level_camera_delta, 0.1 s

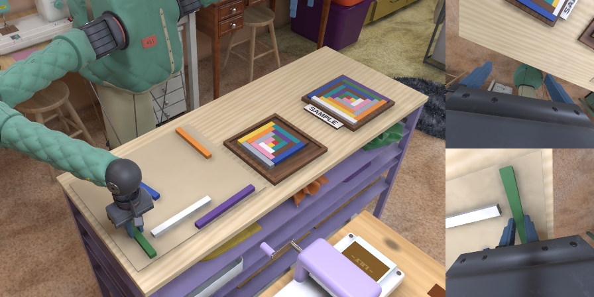R -237 953 718, 0 100 0, -78 0 -63, 19. L 293 692 1531, 0 100 0, -64 0 -77, 110. Camera 983, 0 67 74, 100 0 0

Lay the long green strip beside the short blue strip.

R500495500500500500498 L500500500
